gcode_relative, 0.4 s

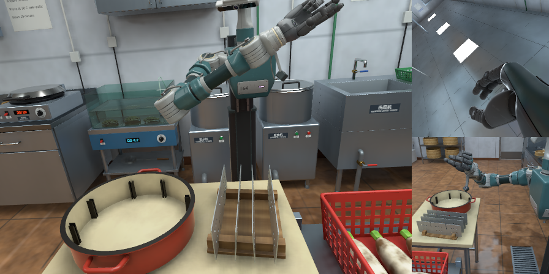R 514 140 534, 73 52 46, -66 72 23, 19, tips 15 30 124, 24 64 125, 6 64 126, -10 40 66, -21 39 60. Camera 1217 -209 495, -93 0 -37, 4 100 -8

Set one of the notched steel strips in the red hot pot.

G91 G1 X116.4 Y-71.9 Z-133.1 A-14.4 B25.6 C-23.1 S18.6
